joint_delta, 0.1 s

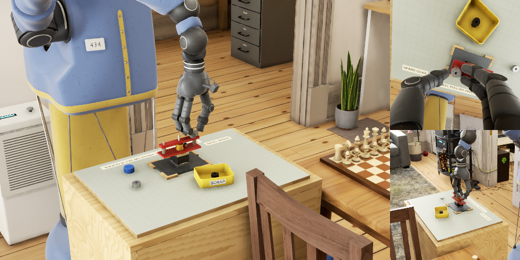R joints 133 7 -130 108 -47 31 -102, 695 51 121, 0 -1 -100, 32 -95 1, 25, tips 0 -24 176, 15 23 178, -15 24 178. Torso joints 526. Camera 2249 -754 894, -81 42 -41, 47 88 -1

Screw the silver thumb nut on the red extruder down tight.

R523484467506548507257497t500502500i500497500m500497500 T501
